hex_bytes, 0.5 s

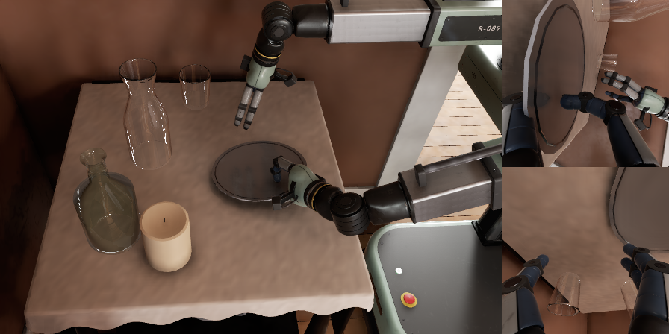R 32 728 873, -19 98 11, -24 6 -97, 110, tips 0 -65 145, 12 63 147, -12 63 147. L 81 750 688, -53 35 77, -20 -94 29, 9, tips 0 -21 119, 12 -46 147, -12 -47 146. Camera 1534, 4 74 67, 100 -5 0

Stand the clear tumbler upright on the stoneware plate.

2C563477E8EB5BEB4B1F280080080080080080080080080080997573A6B27FC7F4FFF800800800800800800800800800
